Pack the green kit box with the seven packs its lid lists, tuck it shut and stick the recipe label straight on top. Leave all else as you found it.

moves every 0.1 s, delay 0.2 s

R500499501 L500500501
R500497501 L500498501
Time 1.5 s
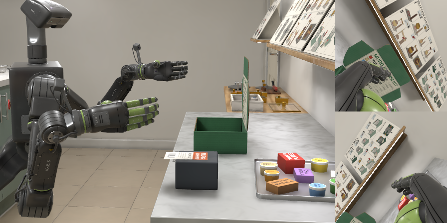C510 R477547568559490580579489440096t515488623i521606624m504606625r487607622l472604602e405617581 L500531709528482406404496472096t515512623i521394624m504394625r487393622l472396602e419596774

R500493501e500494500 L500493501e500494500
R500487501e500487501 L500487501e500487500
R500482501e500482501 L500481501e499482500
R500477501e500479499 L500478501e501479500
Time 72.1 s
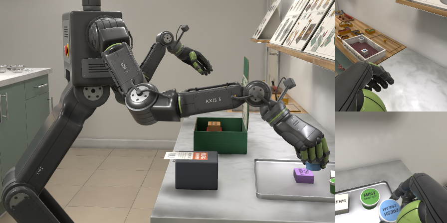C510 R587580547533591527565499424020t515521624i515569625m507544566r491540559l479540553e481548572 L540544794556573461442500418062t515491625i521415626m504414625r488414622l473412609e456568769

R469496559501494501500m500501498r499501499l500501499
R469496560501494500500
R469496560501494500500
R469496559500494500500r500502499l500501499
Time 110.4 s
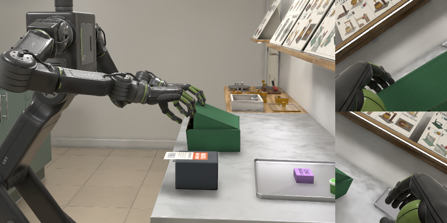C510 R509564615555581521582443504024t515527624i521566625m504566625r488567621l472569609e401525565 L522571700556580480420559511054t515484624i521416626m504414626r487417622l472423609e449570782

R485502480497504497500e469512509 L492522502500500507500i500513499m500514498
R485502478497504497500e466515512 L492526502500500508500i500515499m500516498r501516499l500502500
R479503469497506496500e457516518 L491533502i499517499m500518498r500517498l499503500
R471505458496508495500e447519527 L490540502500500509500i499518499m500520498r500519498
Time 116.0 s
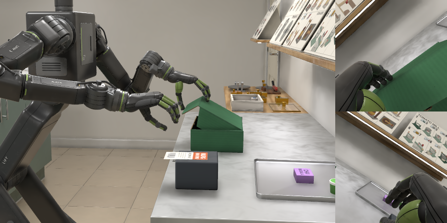C510 R498566600562577511578437500024t515527624i521566625m504567625r488567621l472569609e379530571 L523565700534594495407535512081t515501624i521405626m504406625r488406622l472404607e461568768

L507493499501500511500t500493501i500502500r500505500l500504502
L509493499501500510500t501491501i500503500m500502500r500504500
L509494500501500507500t501490500i500503500m500503500
L512498500501500508500t500500499m500503500
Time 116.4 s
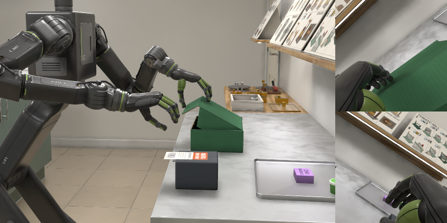C510 R498566600562577511578437500024t515527624i521566625m504567625r488567621l472569609e379530571 L525564699525597496404525513075t515497625i521407626m504407625r488409621l472407608e464567765

L514502500501500509500t500496500i500504500m500503500r500501500l500501500
L511504500500500502500t499503500i500502500m500502500
L506504500499500494500t500498500i500504500m500504500r500504500l500503501
L504505501499500491500t500494500i500501500m500501500r500505500l500504501
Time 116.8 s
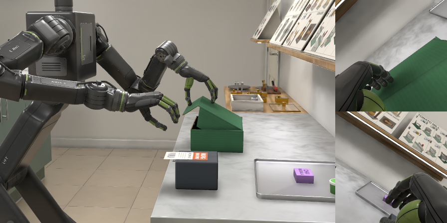C510 R498566600562577511578437500024t515527624i521566625m504567625r488567621l472569609e379530571 L530564699513599497402514513069t515494624i521411626m504410625r488410621l472409608e470563760

L503506501499500491500t500491500i500502500m500501500
L503506501499500493500t500490500i500501500m500501500r500503500l500503500
L504506500499500494500i500502500r500502500l500502500
L505505500499500493500t500493500i500503500m500503500r500503500l500502500e494503507
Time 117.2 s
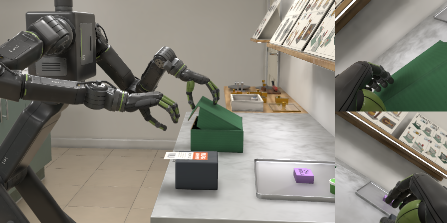C510 R498566600562577511578437500024t515527624i521566625m504567625r488567621l472569609e379530571 L532566698525597496404525513064t515492624i521413626m504412625r488415621l473413609e467565763

L504504501499500491500t501494500i500504500m500503500r500504500l500503500e493503509
L503503501499500490500t501494500i500504500m500504500r500504500l500504500
L502502501498500490500m500504500r500503500
L499501501498500487500t500495500i500504500m500504500r500503500l500503500
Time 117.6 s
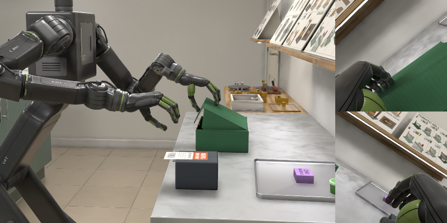C510 R498566600562577511578437500024t515527624i521566625m504567625r488567621l472569609e379530571 L534568698536593495408536513055t515485624i521416626m504415625r488418621l473416609e464567766

L496500501498500486500t500495499r500503500l500503500
L496500501498500490500t500495499i500504499m500503499r500504500l500504500
Lt501494499i500504499m500503499r500504500
Lm500503500l500503500
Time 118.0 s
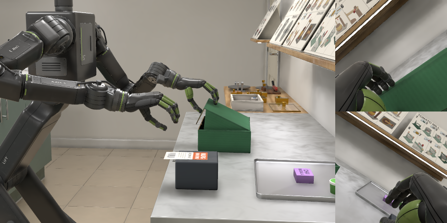C510 R498566600562577511578437500024t515527624i521566625m504567625r488567621l472569609e379530571 L534568698550586493414550511048t515482624i521420626m504419625r488422622l473420609e458569769

L501499500i500503500m500503500r500501500
Lt501494499
L501499501499501496500r500501500l500501500
L502499501499502492500i500502500
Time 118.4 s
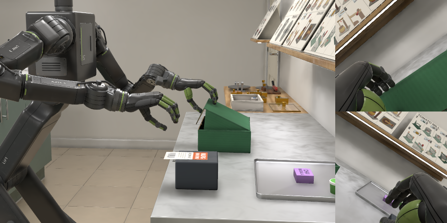C510 R498566600562577511578437500024t515527624i521566625m504567625r488567621l472569609e379530571 L534568698553585492416553511044t515481624i521422625m504422625r488424622l473424609e457570770

L502500501498501490500t500495500i500503500m500502500l500502500
L501501500498500488500m500502500r500501500
L501503500498500486500t500496500i500503500m500502500
L501504500497500485500t501495500i500503500m500503500l500502500e485506504
